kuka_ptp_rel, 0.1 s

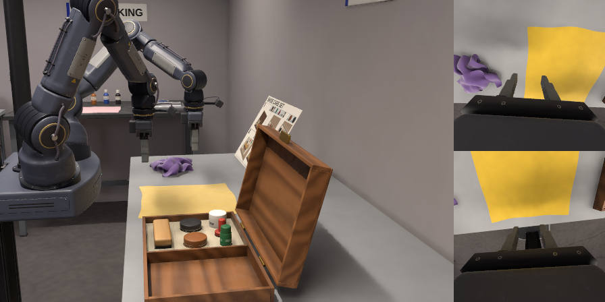R joints -34 32 6 119 -26 46 62, 321 -13 998, 0 0 -100, -3 -100 0, 44. L joints 7 42 29 94 -43 63 40, 489 124 997, 0 -1 -100, -3 -100 1, 50. Torso joints 584. Base. Camera 319 -1468 1366, 17 96 -24, 98 -17 1

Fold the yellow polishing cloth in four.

R: PTP_REL {A1 -0.09, A2 1.72, A3 -0.80, A4 0.40, A5 -0.94, A6 -2.15, A7 0.69}
L: PTP_REL {A1 -1.69, A2 2.95, A3 -0.78, A4 -2.37, A5 -0.72, A6 -0.30, A7 0.95}
L: GRIP(44.1)
